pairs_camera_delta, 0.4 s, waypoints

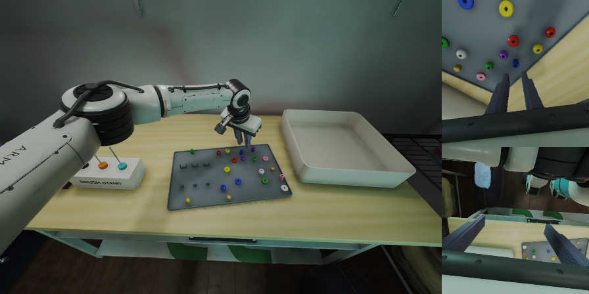R 292 95 117, 0 72 70, -99 -8 8, 128. L 94 -17 647, 21 49 85, -81 -40 43, 25. Base. Camera 505, 0 -72 -70

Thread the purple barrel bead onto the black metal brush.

R: position x=+0 y=+0 z=+0 rotation rx=+0.0 ry=-0.1 rz=+0.0 | L: position x=+43 y=+3 z=+16 rotation rx=+2.0 ry=+2.3 rz=+1.2 | base forward=+0 left=+0 turn_left=+0.0
